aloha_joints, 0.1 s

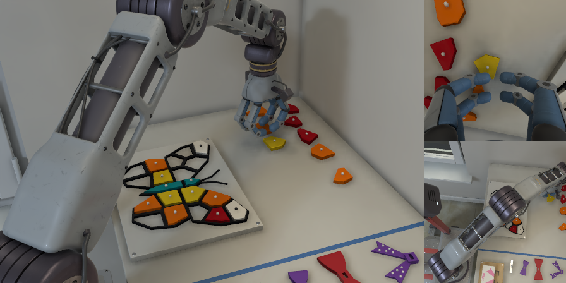R joints -43 49 70 0 62 -156, 815 476 833, -1 0 -100, -94 -33 1, 13, tips 18 -15 130, 18 15 130, -18 15 131, -18 -15 130. Torso joints 298. Base. Camera 412 -519 1468, 23 82 -52, 95 -30 -5
[-0.759, 0.847, 1.225, 0.003, 1.077, -2.721, 0.11, 0.018, -0.015, 0.130, 0.018, 0.015, 0.130, -0.018, 0.015, 0.131, -0.018, -0.015, 0.130, 0.298, 0.000, 0.000, 0.000]

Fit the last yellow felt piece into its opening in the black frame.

[-0.745, 0.876, 1.195, -0.003, 1.072, -2.741, 0.10, 0.018, -0.015, 0.130, 0.018, 0.015, 0.130, -0.018, 0.015, 0.131, -0.018, -0.015, 0.130, 0.298, 0.000, 0.000, 0.000]
